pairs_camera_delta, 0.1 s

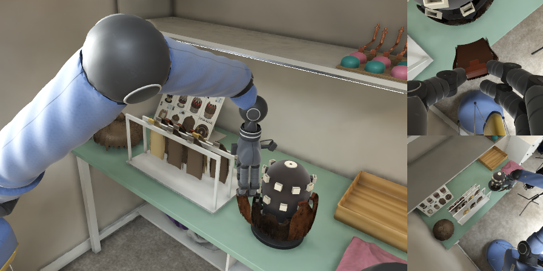R 123 158 984, -4 87 49, 12 49 -86, 21, tips 0 -22 177, 15 24 179, -15 18 177. Base. Camera 850, 5 -88 -47

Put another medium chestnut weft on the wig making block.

position x=+24 y=+24 z=-20 rotation rx=+0.0 ry=-10.8 rz=-5.2 grip=-15 thumb thumb_x=+0 thumb_y=+4 thumb_z=-1 index index_x=+0 index_y=-7 index_z=-2 middle middle_x=+0 middle_y=+0 middle_z=+0 | base forward=+0 left=+0 turn_left=+0.0
